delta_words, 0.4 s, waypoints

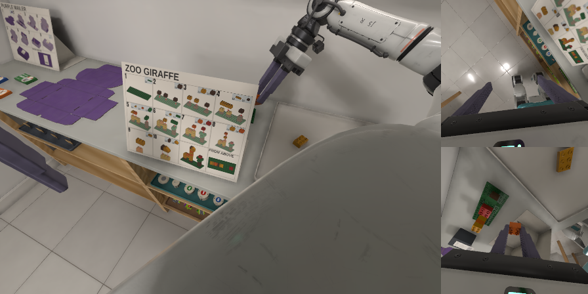R 131 334 485, -45 88 -11, 22 0 -97, 30. L -277 205 61, 0 100 0, 80 0 60, 128. Base. Head -37 52. Camera 499, 0 78 62, 100 0 0

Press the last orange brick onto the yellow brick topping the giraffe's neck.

R left 61 up 3 away 71 cw 17 close 10 L tipaway 0 B500500500 E500500
